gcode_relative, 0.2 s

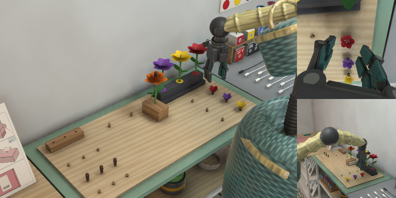R 639 -459 116, 0 0 -100, -40 -92 0, 58. Base. Camera -335 905 1126, 59 -58 -57, -70 -72 0

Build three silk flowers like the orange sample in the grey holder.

G91 G1 X-3.5 Y0.4 Z-23.9 A0.0 B0.1 C1.3 S57.1
